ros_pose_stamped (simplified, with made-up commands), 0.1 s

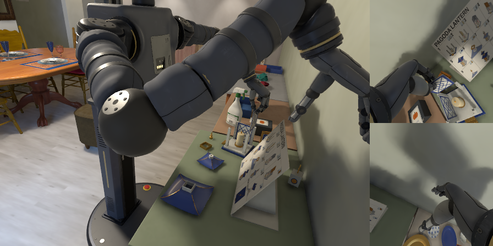R 592 -228 435, 0 0 -100, 100 0 0, 96, tips 15 -12 123, 21 106 124, 4 106 125, -13 107 122, -28 104 102. L 442 284 224, 5 0 -100, -97 23 -5, 0, tips 15 -39 124, 23 -53 125, 6 -52 125, -10 -43 56, -22 -42 51. Base. Camera 482 -662 607, -33 82 -47, 91 40 6
right_pose: {position: {x: 0.5924, y: -0.2277, z: 0.4354}, orientation: {x: -0.707, y: -0.707, z: 0.000, w: 0.000}}
right_gripper: {position: 0.0960}
right_thumb: {thumb_x: 0.0150, thumb_y: -0.0120, thumb_z: 0.1231}
right_index: {index_x: 0.0211, index_y: 0.1056, index_z: 0.1242}
right_middle: {middle_x: 0.0040, middle_y: 0.1063, middle_z: 0.1253}
right_ring: {ring_x: -0.0125, ring_y: 0.1067, ring_z: 0.1216}
right_little: {little_x: -0.0281, little_y: 0.1044, little_z: 0.1022}
left_pose: {position: {x: 0.4417, y: 0.2842, z: 0.2238}, orientation: {x: -0.622, y: 0.783, z: -0.019, w: 0.020}}
left_gripper: {position: 0.0000}
left_thumb: {thumb_x: 0.0153, thumb_y: -0.0394, thumb_z: 0.1240}
left_index: {index_x: 0.0232, index_y: -0.0527, index_z: 0.1251}
left_middle: {middle_x: 0.0061, middle_y: -0.0523, middle_z: 0.1251}
left_ring: {ring_x: -0.0101, ring_y: -0.0433, ring_z: 0.0559}
left_little: {little_x: -0.0217, little_y: -0.0415, little_z: 0.0511}
base: {forward: 0.0000, left: 0.0000, turn_left: 0.000}

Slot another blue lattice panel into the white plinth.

right_pose: {position: {x: 0.5926, y: -0.2278, z: 0.4353}, orientation: {x: -0.707, y: -0.707, z: 0.000, w: 0.000}}
left_pose: {position: {x: 0.4417, y: 0.2841, z: 0.2156}, orientation: {x: -0.617, y: 0.787, z: -0.017, w: 0.013}}
left_thumb: {thumb_x: 0.0171, thumb_y: -0.0543, thumb_z: 0.1184}
left_index: {index_x: 0.0216, index_y: -0.0452, index_z: 0.1222}
left_middle: {middle_x: 0.0055, middle_y: -0.0450, middle_z: 0.1215}
left_ring: {ring_x: -0.0103, ring_y: -0.0436, ring_z: 0.0557}
left_little: {little_x: -0.0213, little_y: -0.0415, little_z: 0.0511}
